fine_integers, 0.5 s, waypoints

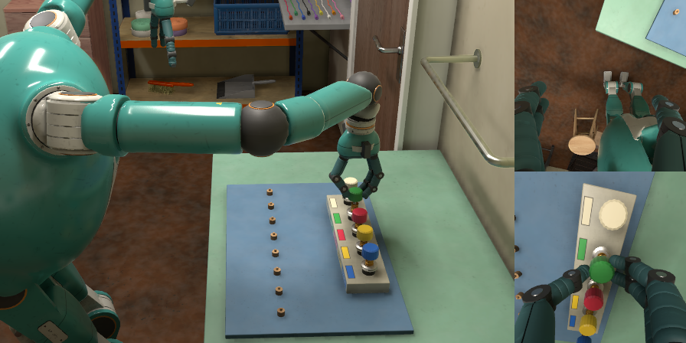R 624 -237 109, -1 0 -100, 100 -6 -1, 22, tips 0 -20 145, 12 19 147, -12 20 146. L 323 207 313, 0 0 -100, 0 -100 0, 126, tips 0 75 145, 12 -74 147, -12 -74 147. Base. Camera -6 -1393 880, 29 82 -49, 94 -33 0
62381,-23750,10861,-22865,-21459,27,2222,0,-1988,14490,1151,1908,14689,-1152,1979,14628,32313,20687,31290,31415,3,-2,12610,0,7514,14544,1152,-7408,14654,-1151,-7408,14653,0,0,0

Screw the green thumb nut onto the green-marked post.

62372,-23732,9771,-24895,-19052,26,774,0,-400,13900,1151,509,14088,-1152,742,14249,32326,20691,31286,31416,2,-3,12610,0,7514,14544,1152,-7407,14654,-1152,-7408,14653,-1,0,0
